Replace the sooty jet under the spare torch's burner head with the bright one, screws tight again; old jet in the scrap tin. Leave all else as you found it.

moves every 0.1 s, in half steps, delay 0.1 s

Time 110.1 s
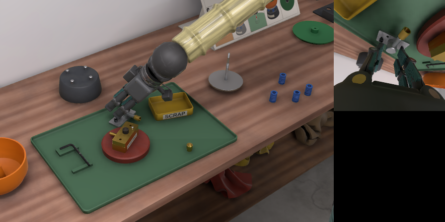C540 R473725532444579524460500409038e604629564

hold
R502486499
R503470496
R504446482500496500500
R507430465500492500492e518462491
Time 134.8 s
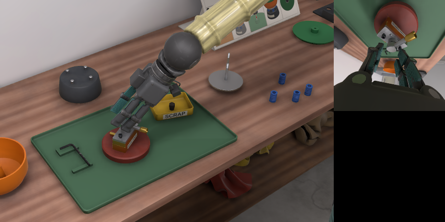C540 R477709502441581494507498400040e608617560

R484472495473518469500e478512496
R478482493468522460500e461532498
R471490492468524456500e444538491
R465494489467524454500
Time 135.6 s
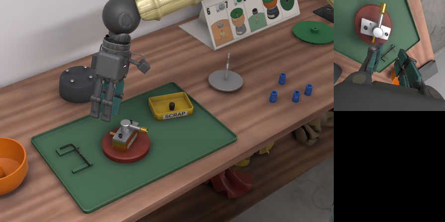C540 R465704499490594466460465415040e582630552

R458514488482526448500
R460518487484524447500
R462524488486524446500e409564432
R466528491490524446500e412574429
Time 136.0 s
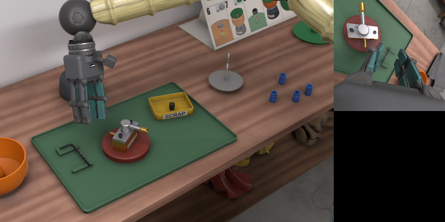C540 R456706496518586452433475430040e561641538

R471536492492520450500
R476544492493516456500
R484546495497510472500
R490544498500504487500
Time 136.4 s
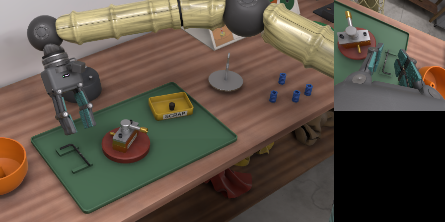C540 R450714495539572442419497442040e546657524

R497530499502502495500
R499520498
hold
hold
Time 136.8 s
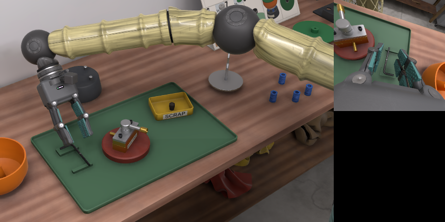C540 R449720494541570442418500443040e544661522

hold
R500500500
hold
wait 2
R500510500500500500478
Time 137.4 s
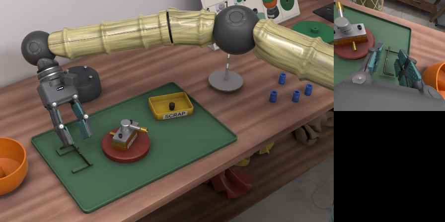C540 R449720494541571442418500443040e544660522

R500522500
R500534500
R500536500
R500528500
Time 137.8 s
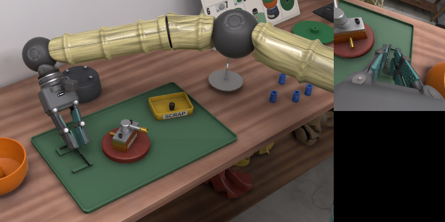C540 R449727494541571442418500443018e543664521

R501516502
hold
hold
R500500500498500501482
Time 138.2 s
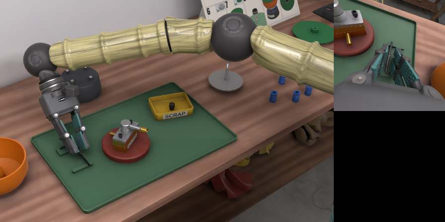C540 R449729495541571442418500443018e543665521

hold
R500500500500500500500
hold
hold
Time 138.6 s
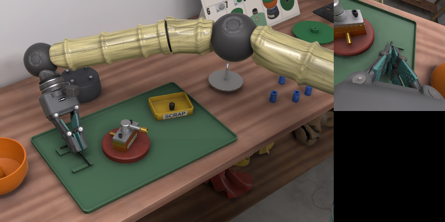C540 R449729495541570442418500443005e543665521

hold
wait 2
R500488500501500502500
R502474499502498504500e510482511
R506452499507496514500e530448532
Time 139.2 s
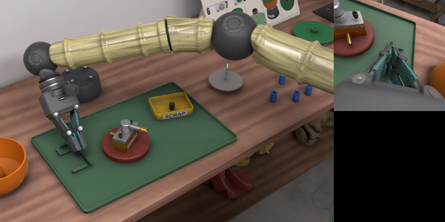C540 R449726495540571442418499442005e544663522

R513434498512494528500e550412553
R522424500519492542500e573382568
R531426500524488551500e590372571
R538434500527486553500e598376564
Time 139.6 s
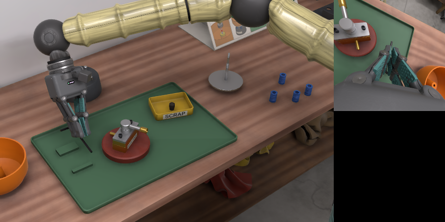C540 R453712494521587456425486436005e559640535

R541440501529486552500e601384552
R545450499531484552500e601392538
R547458500532484549500e597400527
R548466502534484548500e592400513
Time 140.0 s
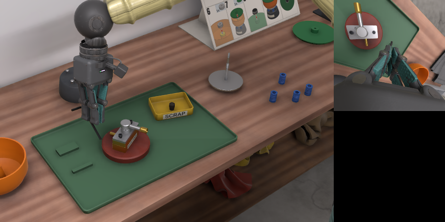C540 R463702494488597480440476423005e580616543

R549474499537484546500e585400495
R548482498539484545500e574398473
R546488497540486542500e561394453
R539494498534488536500e541406441
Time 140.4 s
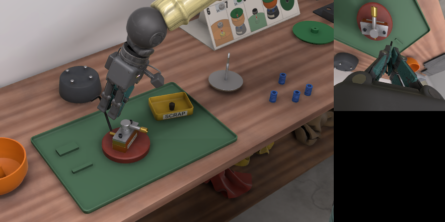C540 R473697494456590504457483411005e597594538

R530500498532490531500e521412422
R524506499529492526500e506418407
R524512499526494520500e498452436
R521516498521494519500e495494487
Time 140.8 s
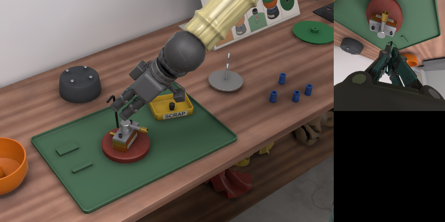C540 R479699494439577519466496406005e599578522

R510516502513496511500
R502514504505500504500
hold
R501500497
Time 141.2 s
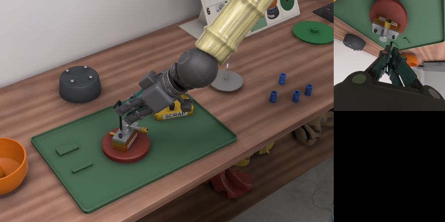C540 R481701494434572523467500406005e598580524

hold
hold
hold
hold
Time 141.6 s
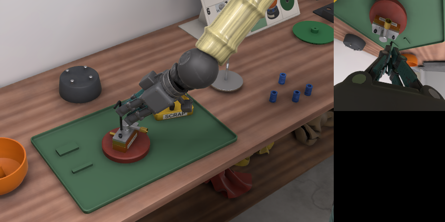C540 R481701494434572523467500406005e598580524

hold
hold
R497506499501500502500
R496512497
R498516496
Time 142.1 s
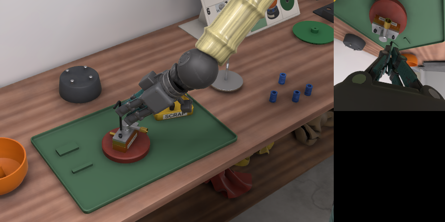C540 R481702494434571523467500406005e597582525

R499512498
R499510498
R500508500
R500508500
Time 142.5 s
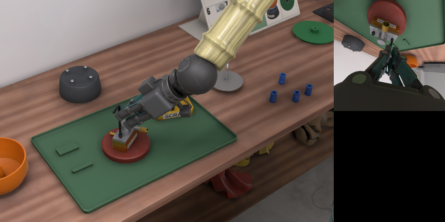C540 R480705493434571523467500406005e595584526

R500506500
hold
hold
R500502500500500500540
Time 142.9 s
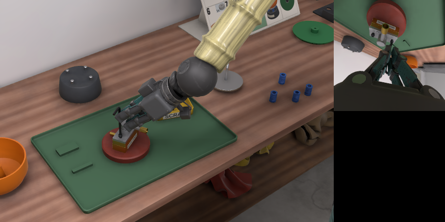C540 R480706494434571523467500406005e595584526

R500502500500500500540
R499502498500500500540
R499500498500500500540
R500498500500500500540
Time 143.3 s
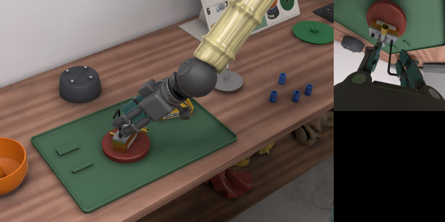C540 R480706493434571523467500406059e595584527

R500498500500500500540
R500500500500500500529
hold
hold
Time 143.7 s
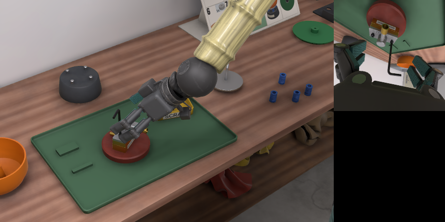C540 R480706494434571523467500406112e595584527

hold
R499498498504498498500
R499496498507492492500
R496494497511484483500
R495492496518472473500
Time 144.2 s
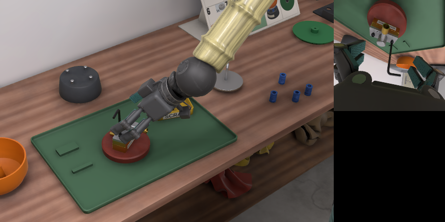C540 R480706494436573523471504404112e594580520

R494490496521468471500
R494488496520470474500
R494490496517470476500e492488468
R495490498514470475500e501520542
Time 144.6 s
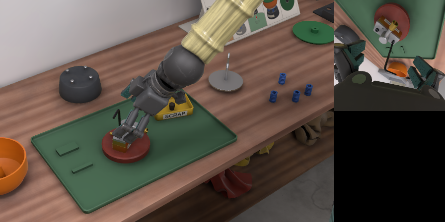C540 R479704493447582521496522403112e591571503

R494492501513468473500e503538572
R495494498512464471500e497544569
R493490495514458470500
R491486496515452468500e486550561
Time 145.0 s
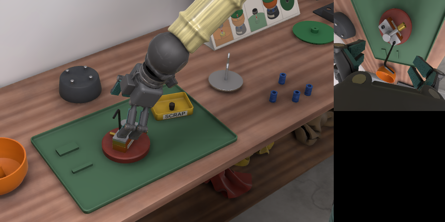C540 R478702492460590517526529408112e591580517

R492488497513450464500e479556556
R492490497509448466500e473554543
R490488494508446467500e472552533
R490486494505446466500
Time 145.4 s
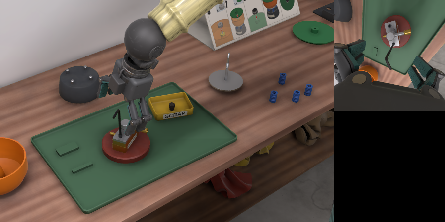C540 R476699492479597513566524428112e586591527

R491488496501450468500
R492490497499452471500
R495492498498462479500
R496494497499474485460
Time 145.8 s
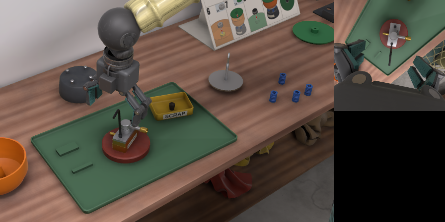C540 R474696491498600508591505458112e580600530

R499496498500486491460
R499498498501496497460
R499500498500500500460e498506505
R500500500500500500464
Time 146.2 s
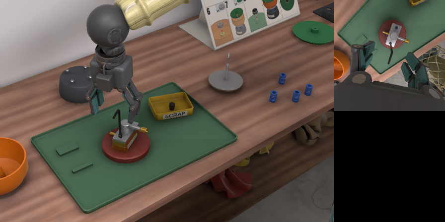C540 R474696491503600508594500466066e578601530

hold
hold
hold
hold
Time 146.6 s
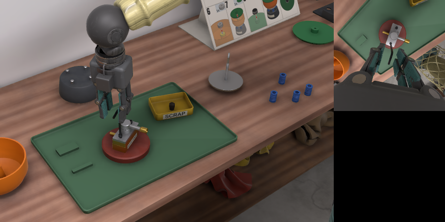C540 R474696491503600508594500467034e578602530

R502502499
R504504498499498503500
R505506497500496504500
R505506497
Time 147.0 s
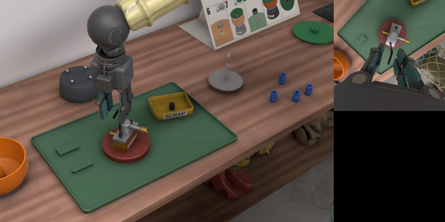C540 R474696490501600508595501467034e579601531

hold
hold
R500500500500500500467
R500500500
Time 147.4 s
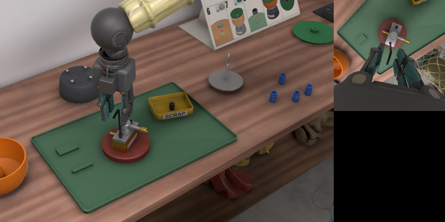C540 R475697490501600508595502468034e579601531

hold
hold
hold
hold
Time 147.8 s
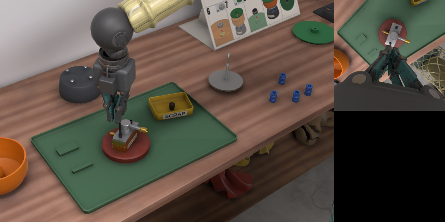C540 R475697490501600508595502468004e579601531

hold
hold
R501500506489500501500
R500500513483504502500
R499502512486522503500
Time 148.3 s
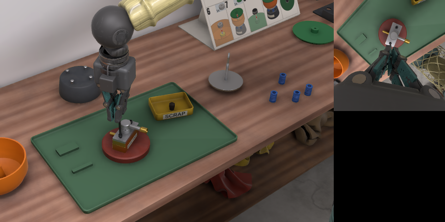C540 R475697492500600502594501467004e581604535

R496504506494546501500
R493504504500576500500e496474475
R493504504502598499500e493466461
R493504508500608500500e494460454
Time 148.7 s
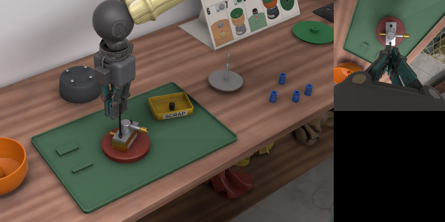C540 R474697493500600500565500424004e581599531

R496504509500608500500e496458453
R496504509502610499500e494458449
R498504510501610497500
R501504511500608500500
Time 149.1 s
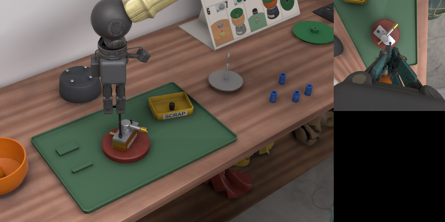C540 R473697495500600500488500401004e580590520

R505504509500608500500e498458438
R506504508500610500500e497462437
R508504507502610499500e494462431
R509504504502608499500
